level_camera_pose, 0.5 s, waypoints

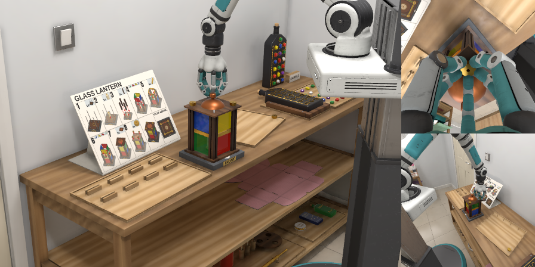R 51 754 2168, 0 100 0, 65 0 -76, 19, tips 0 -17 146, 17 -6 146, 11 14 146, -10 14 145, -17 -6 146. Base. Camera 988, 0 39 92, 100 -1 0
R513689792500600500565500424019t500500500i500500500m500500500r500500500l500500500 B500500500

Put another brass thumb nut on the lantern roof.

R513690792500600500565500424004t500507496i490501495m493491494r504494497l510504494
